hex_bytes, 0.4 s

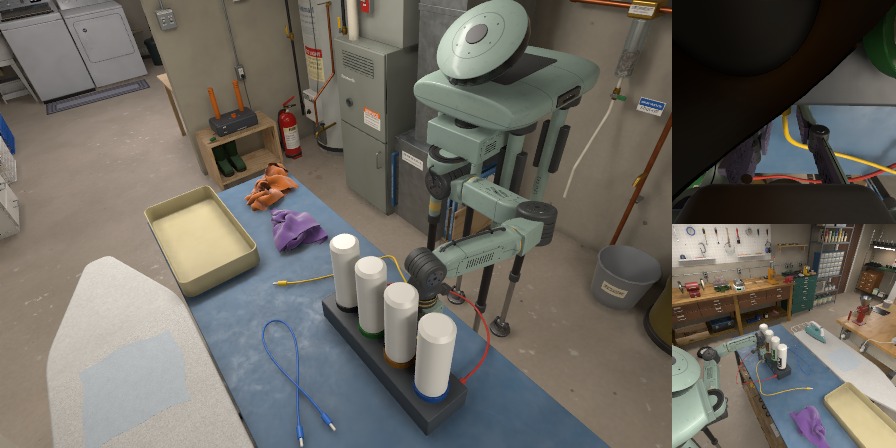R 135 881 600, 0 100 0, -58 0 82, 28. Base. Camera 922, -6 64 77, 100 9 0

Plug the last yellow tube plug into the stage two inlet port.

6FC83569880A80C80FC3A800800800
